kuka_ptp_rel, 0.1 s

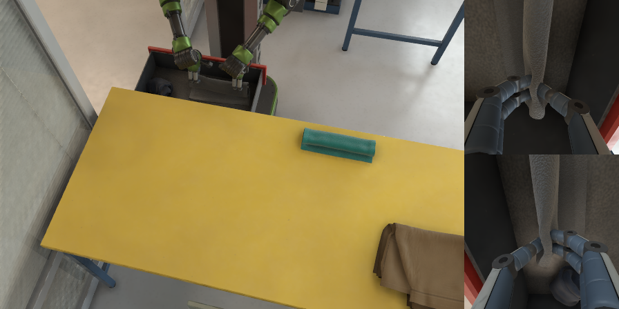R joints -30 -14 81 21 -105 28, 207 -98 718, -6 0 -100, 100 0 -6, 5, tips 0 -2 145, 12 20 145, -12 20 146. L joints -30 -15 81 21 -105 28, 205 100 718, -6 0 -100, -100 -1 6, 1, tips 0 -1 143, 12 -19 146, -12 -19 146. Torso joints 738. Base. Camera 1394 412 2328, -45 -14 -88, -24 97 -3

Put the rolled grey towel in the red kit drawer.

R: PTP_REL {A1 0.29, A2 0.65, A3 -0.99, A4 0.13, A5 -0.54, A6 -0.25}
R: GRIP(0.0)
L: PTP_REL {A1 0.71, A2 0.69, A3 -1.05, A4 0.01, A5 -0.66, A6 -0.72}
L: GRIP(0.0)
